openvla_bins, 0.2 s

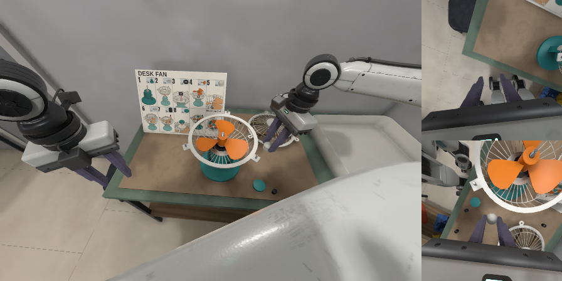R 213 14 508, -12 64 76, -26 -76 60, 30. L -259 98 384, 0 62 78, 91 -33 27, 49. Base. Head -21 51. Camera 581, 0 -63 -78

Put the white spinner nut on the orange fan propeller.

124 105 99 127 83 74 0 128 128 128 128 128 128 97 128 128 128 128 128
